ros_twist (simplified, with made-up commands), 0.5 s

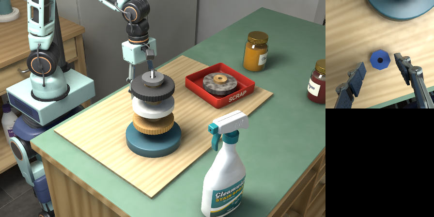R 433 101 70, 9 -1 -100, -14 -99 0, 65. Base. Camera 1220 -732 842, -52 62 -59, 76 65 0

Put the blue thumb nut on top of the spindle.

twist: {linear: {x: -0.001, y: -0.001, z: -0.037}, angular: {x: 0.00, y: 0.00, z: 0.00}}
gripper: {position: 0.065}
cmd_vel: {linear: {x: 0.000, y: 0.000}, angular: {z: 0.000}}
